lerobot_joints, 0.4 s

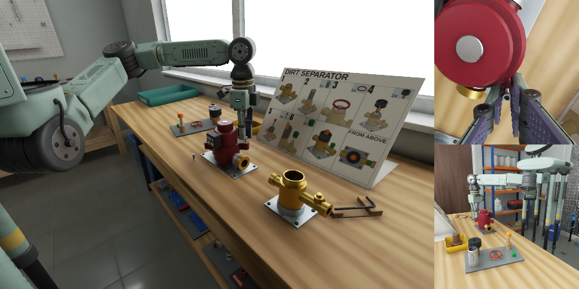R joints -37 108 87 102 72 89 -167, 698 -138 106, 0 0 -100, 98 19 0, 9. Torso joints 614. Base. Camera 178 -501 390, 65 61 -45, 65 -75 -7
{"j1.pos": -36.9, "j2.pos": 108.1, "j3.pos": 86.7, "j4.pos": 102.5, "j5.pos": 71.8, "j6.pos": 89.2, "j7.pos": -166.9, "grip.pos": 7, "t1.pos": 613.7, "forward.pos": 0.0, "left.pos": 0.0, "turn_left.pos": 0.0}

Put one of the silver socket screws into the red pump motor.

{"j1.pos": -36.9, "j2.pos": 107.4, "j3.pos": 87.6, "j4.pos": 103.0, "j5.pos": 72.7, "j6.pos": 88.3, "j7.pos": -167.2, "grip.pos": 5, "t1.pos": 613.7, "forward.pos": -0.1, "left.pos": 0.0, "turn_left.pos": 0.0}
